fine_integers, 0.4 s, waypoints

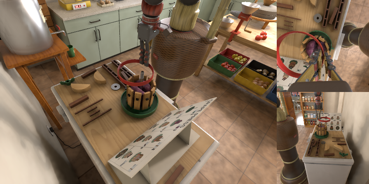R 433 233 281, 0 -1 -100, -88 -47 0, 7. Base. Camera 746 710 674, -35 -58 -73, -89 46 6
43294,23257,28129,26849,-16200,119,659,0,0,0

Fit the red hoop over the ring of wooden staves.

39509,22931,21959,26858,-16213,10,26,-5,1,2
